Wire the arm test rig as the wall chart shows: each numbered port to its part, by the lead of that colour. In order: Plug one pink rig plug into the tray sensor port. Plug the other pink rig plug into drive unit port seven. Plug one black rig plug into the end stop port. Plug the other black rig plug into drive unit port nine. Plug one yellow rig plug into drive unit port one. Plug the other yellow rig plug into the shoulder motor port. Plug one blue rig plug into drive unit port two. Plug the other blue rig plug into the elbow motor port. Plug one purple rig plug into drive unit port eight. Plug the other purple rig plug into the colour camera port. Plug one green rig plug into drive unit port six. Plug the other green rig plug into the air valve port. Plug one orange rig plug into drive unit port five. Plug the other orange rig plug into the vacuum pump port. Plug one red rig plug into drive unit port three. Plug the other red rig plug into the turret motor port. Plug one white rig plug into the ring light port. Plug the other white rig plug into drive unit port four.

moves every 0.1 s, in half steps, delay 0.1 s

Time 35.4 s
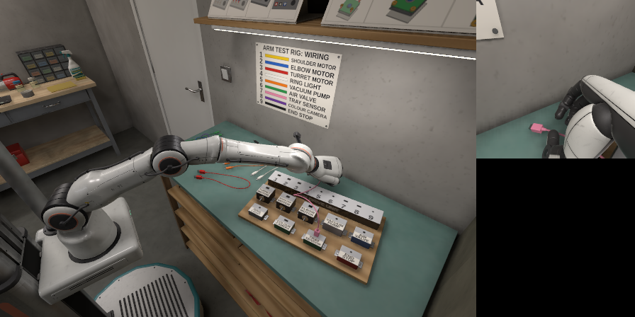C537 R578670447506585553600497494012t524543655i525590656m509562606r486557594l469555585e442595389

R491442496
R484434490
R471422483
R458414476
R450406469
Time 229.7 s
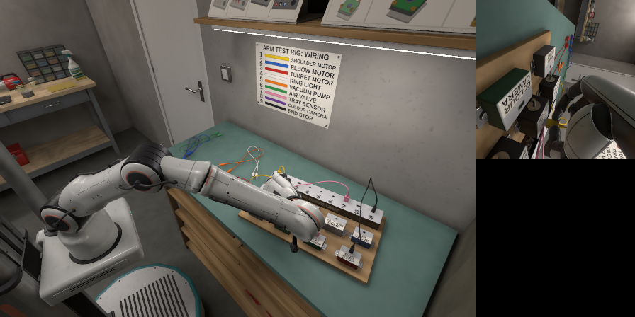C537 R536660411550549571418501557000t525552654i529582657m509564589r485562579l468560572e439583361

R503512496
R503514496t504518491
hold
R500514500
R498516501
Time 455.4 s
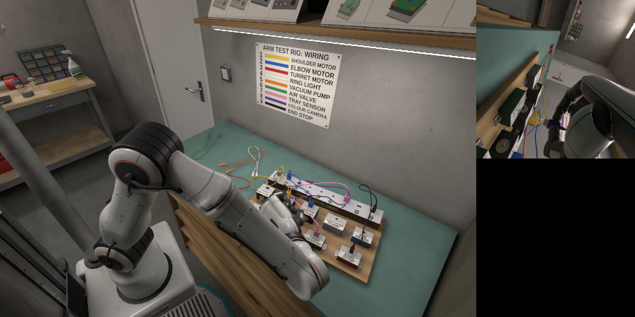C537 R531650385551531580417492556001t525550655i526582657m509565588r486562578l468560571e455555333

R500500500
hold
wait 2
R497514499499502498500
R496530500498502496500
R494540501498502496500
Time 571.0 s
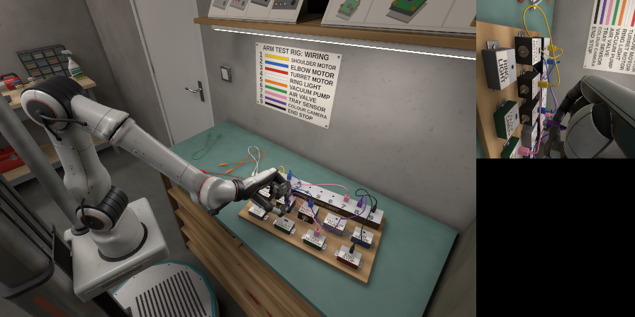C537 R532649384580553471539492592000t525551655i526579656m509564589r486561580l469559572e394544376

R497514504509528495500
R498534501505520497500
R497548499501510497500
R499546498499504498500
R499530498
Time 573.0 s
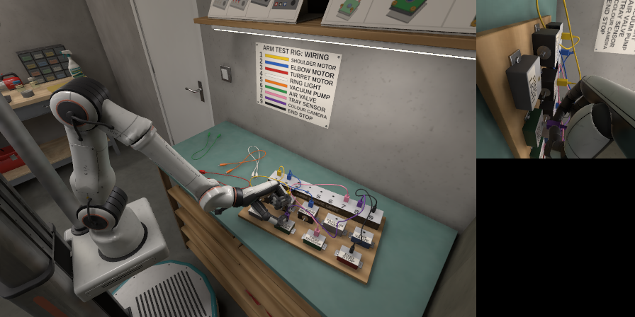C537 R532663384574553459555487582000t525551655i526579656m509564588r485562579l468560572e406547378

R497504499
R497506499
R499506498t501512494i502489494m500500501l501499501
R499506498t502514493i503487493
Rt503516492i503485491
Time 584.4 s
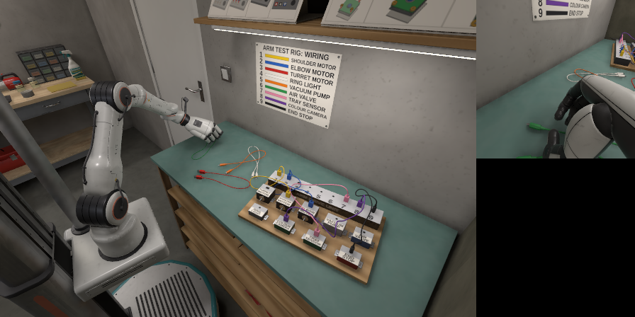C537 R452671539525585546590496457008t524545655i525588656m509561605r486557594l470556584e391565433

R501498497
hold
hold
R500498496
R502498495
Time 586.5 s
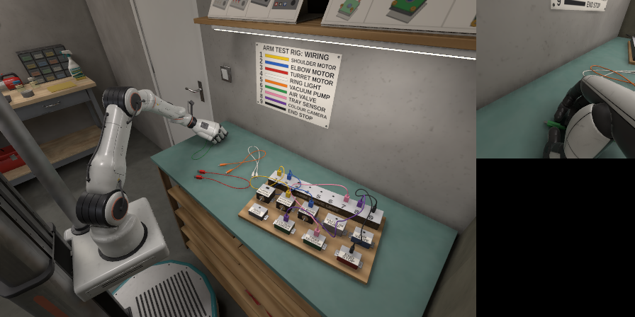C537 R458679549523585548593497463004t525548654i525586657m509561605r486557594l469555585e395573441

hold
Rt499498501
hold
Rt499501501i500497500
R499500498t499504501i500495500
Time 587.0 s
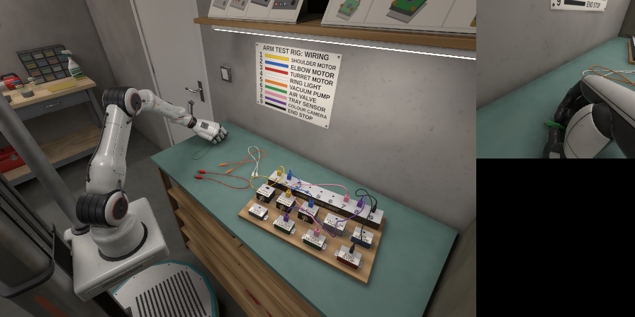C537 R458679549523585548593497463005t525548654i525586657m509561605r486557594l470556585e395573441

hold
R501502497t500504500i501495500
Rt500503500i501495500
Ri501495500
Rt499501499i500497498
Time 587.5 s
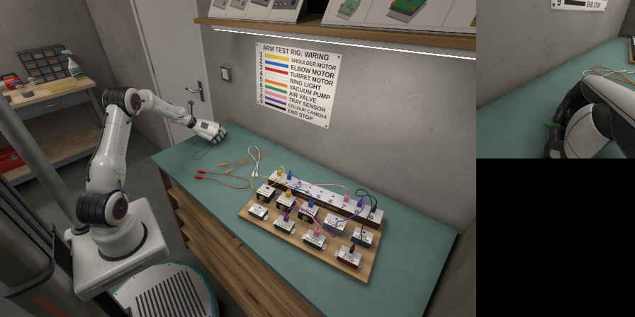C537 R457679549523584549593497463000t525552654i526580657m509561605r486557594l470556585e395573441

Rt501509495i502490494m500501497r500501497l500500497
Rt501517490i503484489m500499495r500500496l501500496
Rt502519490i504482489m500500495r500500496
Rt502520490i504481489m500500495r500500496l501501496
Rm500500495r499500496
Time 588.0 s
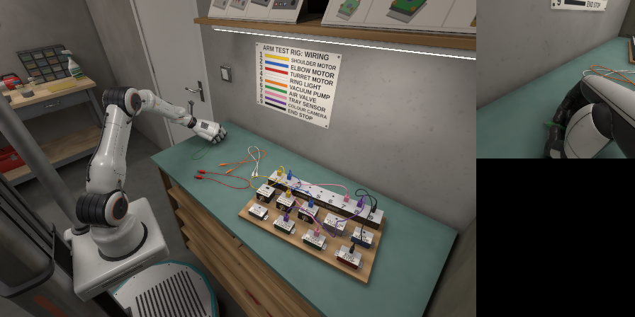C537 R457679549523584548593497463000t525553654i526578656m509561600r486557590l470556581e395573441

Rm500500496r499500496l501501497
Rm500500496r500501496l500501497
Rm500500496r500501496l500501497
Rm500500496r500501496l500501497
R501500497t502521489m500501497r500501496l500501497
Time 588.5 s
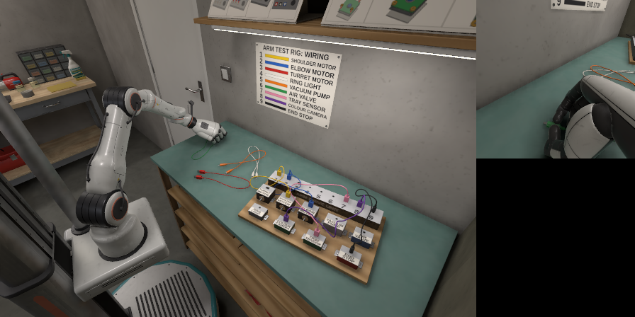C537 R457679549523584548593497463000t525553654i526578656m510562594r486558584l470557576e395573441

R501494497
R501486497m500502498r499502498l500501498
R501476497t502519490i504483490
R499470498t502514492i503487492m500501497r499502498l500501498
R499470498t501510495i502491495m500501497r500502498l500501498
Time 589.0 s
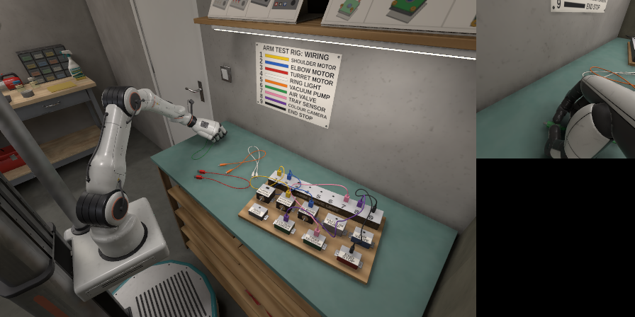C537 R458677549523585548593496463000t525553654i526578657m510564590r486560580l469559572e395572440

R499472498t501509496i502492496m500501499l500501499
R499480498
Rr500501500l501500501
hold
hold
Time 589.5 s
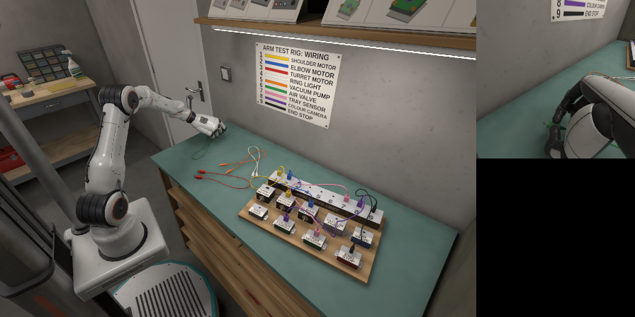C537 R458672549523585548593497462000t525553654i527578657m510565588r486562578l469560571e394570438

R512492485496498500500
R525484471491498500500
R541476461488498502500t501510495i501491495m500499501r499500500
R548472455485496501500t501512494i501489494l500499501
R562466441480494501500t501510495i501491495l500499500
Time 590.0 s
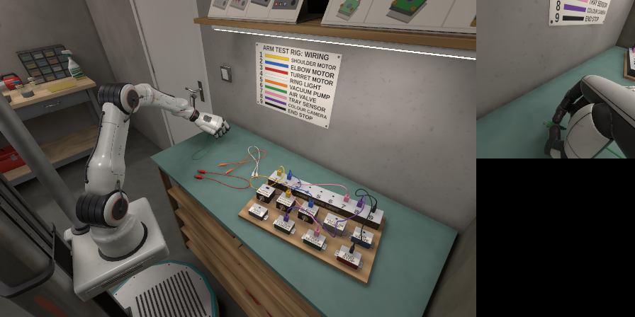C537 R464669543522588542593494464000t525553654i526578657m510564588r486562579l469560572e396567435

R572460431477494503500t501512494i502489494
R578458425474494502500t502514493i503487493l501500500
R580458425474494502500t502516491i503485491
R582456424474492502500t503518490i504483490
R585456420471492501500t503520488i504481488
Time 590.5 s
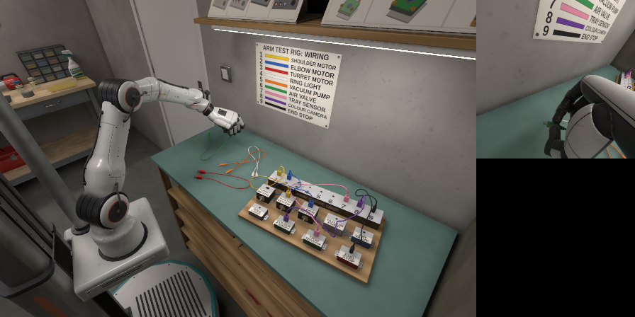C537 R485659523517596522596489473000t525553654i526578656m510564589r485561579l468560572e403562426

R583458421473494500500
R584458423473494500500
R584458423473494500500
R584456423473494500500
R583458421471492501500
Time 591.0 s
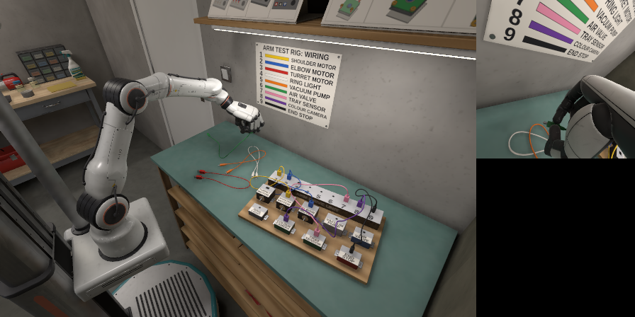C537 R509648501515599498597485483000t525553654i526578656m510564589r485561579l468560572e410560420

R582460424473492500500
R584460423472494499500
R581460422472494499500
R581460422473492500500
R583460421473492500500
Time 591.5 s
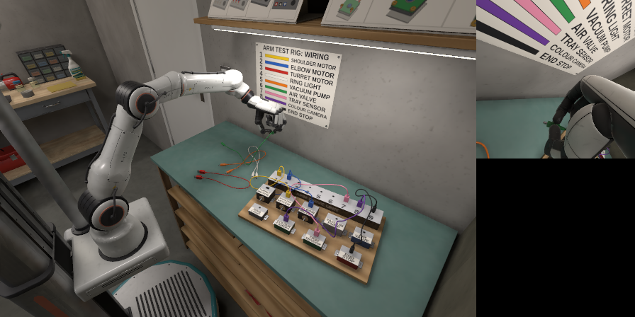C537 R532637478514595473598484494000t525553654i526578656m510564589r485561579l468560572e419562417

R584462423473492500500
R582462424473492500500
R581462422472492499500
R581462422472492499500
R581462422472492499500
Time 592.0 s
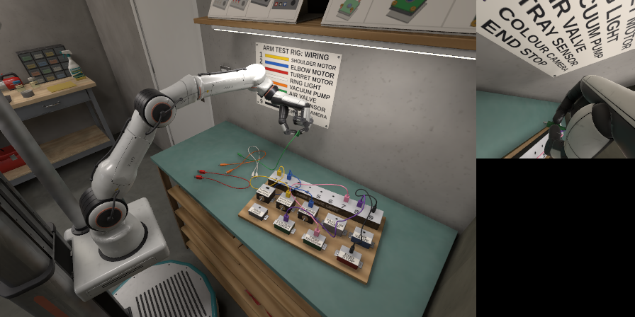C537 R555626456515586451599486505000t525553654i526578656m510564589r485561579l468560572e431569416

R581466422472492499500
R577482417472492499500
R567506411470492500500
R545544413470492500500
R526574416470492500500
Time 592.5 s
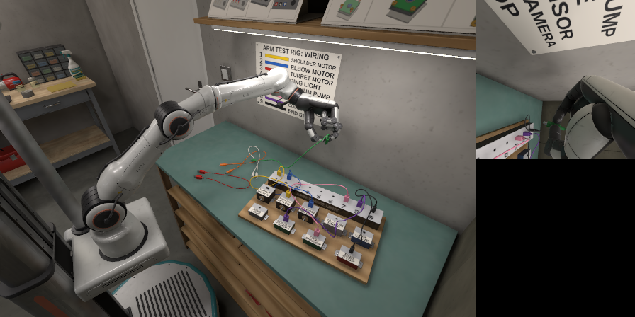C537 R576622432518570431598490515000t525553654i526578656m510564589r485561579l468560572e443579414

R513590421472492499500
R510590427475492499500
R506582443479492499500
R504578455485494501500t503519490i504483490
R501566475491496500500t503519489
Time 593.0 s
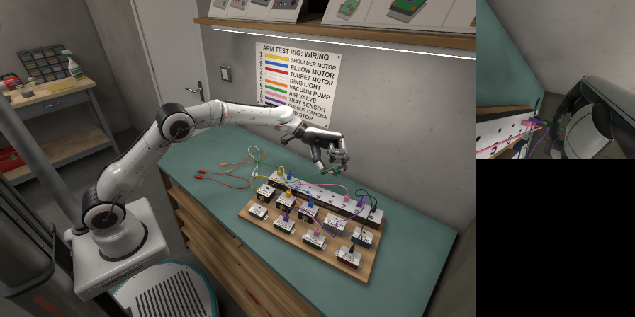C537 R580644412522552418597496524000t525553654i526578656m510564589r485561579l468560572e445579409

R499556489t502516491i503486492m500500499
R496542497t502511494i502490495m500501499r500501499l500500499
R497528499t501510496
R497512499l501500500
Rm500500501
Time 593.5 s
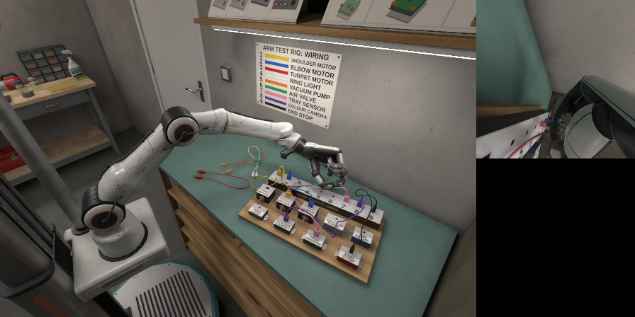C537 R580657410523550417597497525000t525553655i526578657m510565588r485562578l468560571e448582409

Rr500499501
hold
hold
R499498498
Rt501508496i502491496
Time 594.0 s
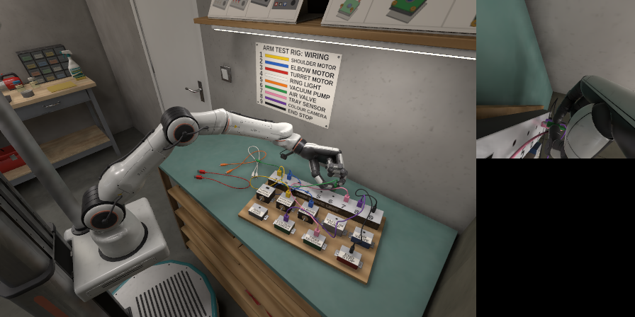C537 R580657410523550417597497525000t525553655i526578657m510565589r486561579l469559572e448582409

R497502495t500507497i501492497
R495504491t500506497i501493497
R495502491i501494497
R495502491
R495502491t500506497
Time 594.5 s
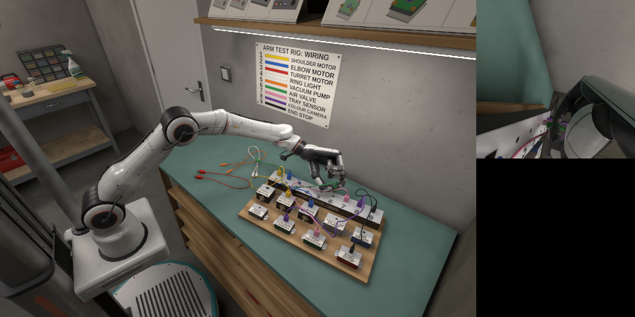C537 R580658408523550417597497525000t525553655i526578657m510565589r486561579l469559572e448582409

R495502491
R495502491498500501500t500505498m500499501l501500501
R496504493i501495498
R498504496r500500501
R497504499m500500501
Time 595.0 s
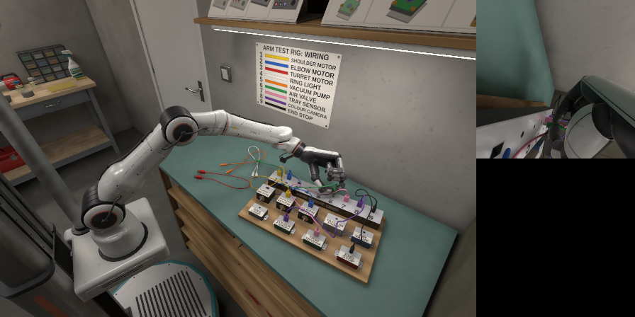C537 R579659407523550416597497525000t524553655i526578657m510564589r486561580l469559572e448581408

R497506499
R497506499l501499501
R498504501m500500501r500499501
R498504501i501494497r500499500
Rt501507497i501493496m499500500r500500499l500501500
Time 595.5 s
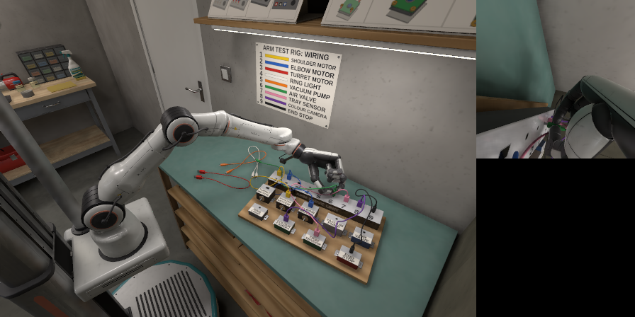C537 R579660407523550416597497525000t524553655i526578658m510564591r486561581l469558573e448582408

Rm500500499l500501499
Rt502508496i502492495
Rt502509496i502491495m500500499
Rt503515493i503486492m500500501l501500501
Rt504521489i504479487
R496504497t504522488m499500500l501500500
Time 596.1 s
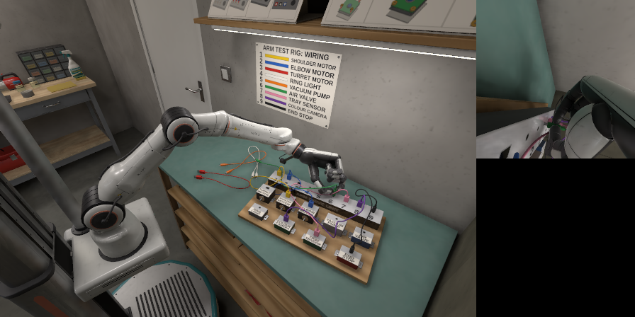C537 R579660407523550416597497525000t524553655i527578657m509564590r486561580l469559572e448582408

R495506498i504478486m500500499
R495506498t504522488
R495508498
R495510498
R497514499
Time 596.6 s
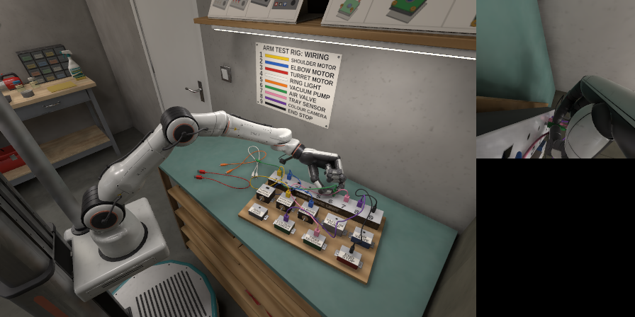C537 R579661407523550416597497525000t523553655i526578658m509564590r486561580l469559573e448582408

hold
R496512497
R494514497500500500500
R493514495
R495514494
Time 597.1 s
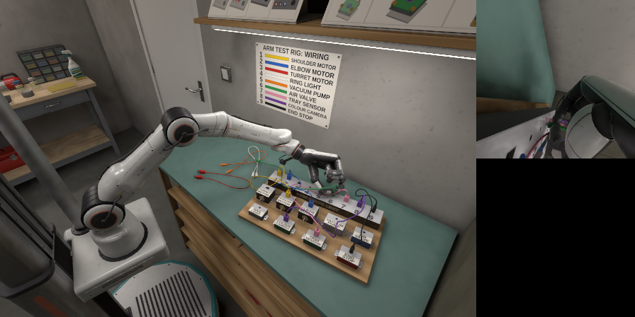C537 R579662407524550416597496525000t523554655i526578658m509564590r486561580l469559573e448582408

R497516495
R498516496
hold
R494518497
hold
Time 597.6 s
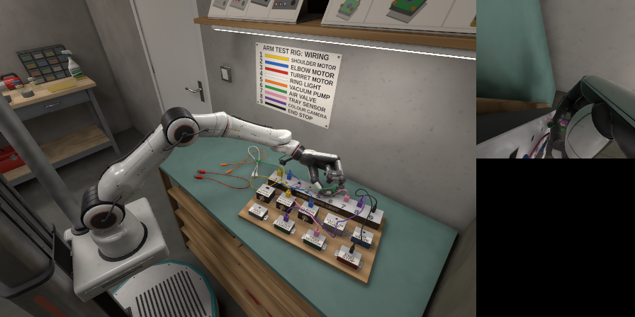C537 R579662407524550417597496525000t522554655i526578658m509564590r486561580l469559573e449583408

R494512497
R495512498
hold
hold
R497504499t504519489i504480487m500500501l500500501
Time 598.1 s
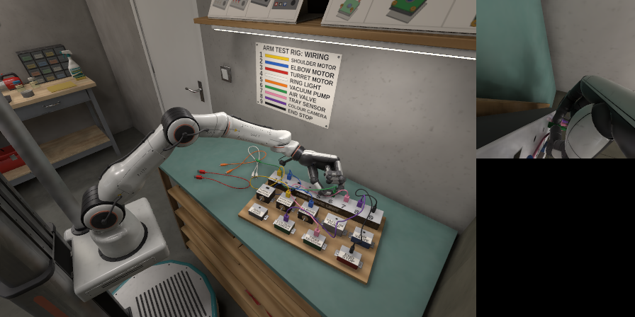C537 R579663407524550416597496525000t523554655i526578658m509564590r486561580l469559573e449583409

R499496498t503509494i502492493m500499506r500499502l501498503
R499494498t502496499i500505497m499498513r500497509l501499506
Rt501492500i498510499m499500511r500497512l501498507
R498496501t501491501i498511500
R497496504t500493501i499506501m500500503r500499506
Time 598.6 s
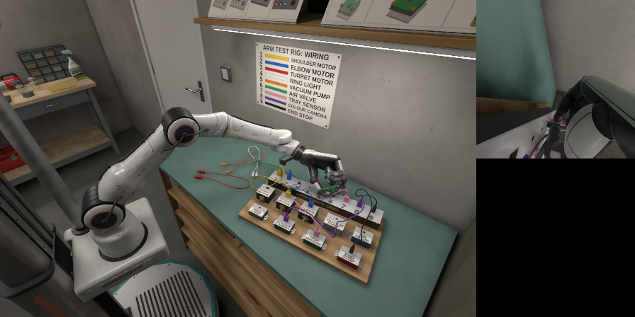C537 R579662407523550416597497525004t524549654i526585656m509562602r486558590l470557579e448582408

R495486512t500498500m500500502l500500502
R492472524m500500502l500500502
R491450530m500500502l500500502
R491432525504502500500l500500502
R495424512519506501500i500499500
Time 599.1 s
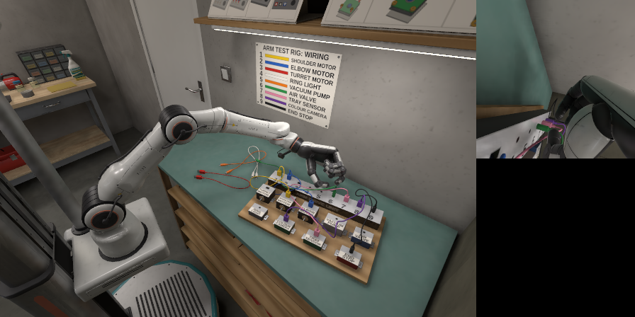C537 R578654412523550416597496525009t524545654i525589656m509562605r486557594l469556583e447581410

R499428503535510502500l501499501
R502444495549514504500l501499501
R502464490558516504500
R501472488561516504500
R501472488563516503500
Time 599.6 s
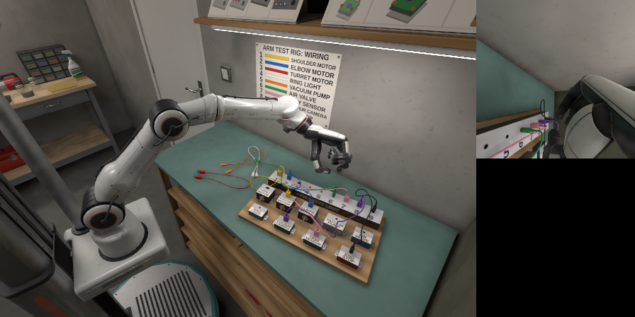C537 R577642414513579440599492511009t524545654i525588656m509562605r486557594l470556584e443573404

R502474486563518503500
R502478486562518502500
R502478486562518502500
R501474484561516504500
R499450485554514504500
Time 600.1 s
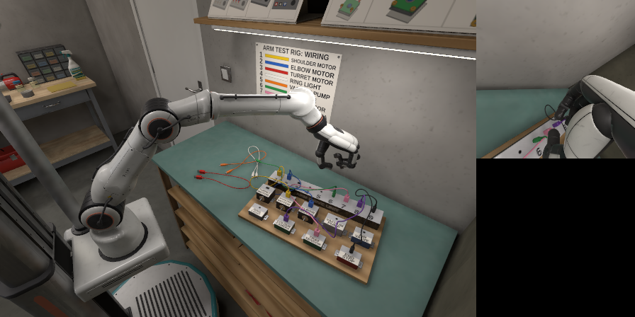C537 R577637413504600492599495491009t524545654i525588656m509562605r486557594l470556584e441568392

R495430494544510502500
R476438524528494506500
R457470556514478511500
R442508580511468512500
R432536587511464512500
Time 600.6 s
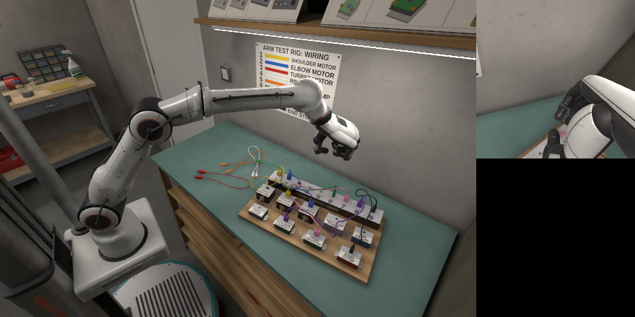C537 R571625422496598520600505496009t524545654i525588656m509562605r486557594l470556584e439565386

R424548589514462513500
R421544586514462511500
R418540585516464510500
R414540585518464509500
R413536584521464505500
